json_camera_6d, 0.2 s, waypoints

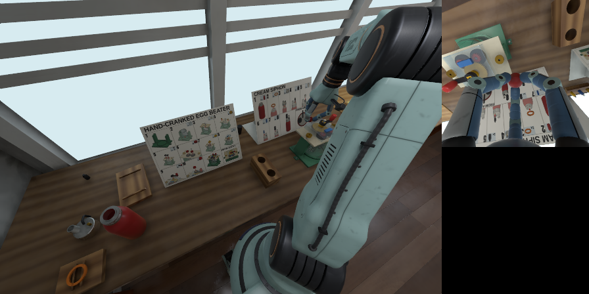R 390 -129 642, -2 64 77, -92 -31 23, 19, tips 0 -17 146, 15 9 146, -16 9 146. Base. Head -25 50. Camera 666, 0 -64 -76
{"arm": {"position": [0.390, -0.129, 0.642], "rotation": [-0.385, 0.705, -0.596, -0.923, -0.308, 0.232], "gripper": 0.019, "thumb": [0.000, -0.017, 0.146], "index": [0.015, 0.009, 0.146], "middle": [-0.016, 0.009, 0.146]}, "base": [0.000, 0.000, 0.000], "head": [-0.437, 0.871]}

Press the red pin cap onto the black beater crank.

{"arm": {"position": [0.447, -0.154, 0.653], "rotation": [-0.486, 0.675, -0.555, -0.874, -0.383, 0.300], "gripper": 0.004, "thumb": [0.000, -0.007, 0.141], "index": [0.002, 0.001, 0.139], "middle": [-0.002, 0.001, 0.138]}, "base": [0.000, 0.000, 0.000], "head": [-0.435, 0.872]}
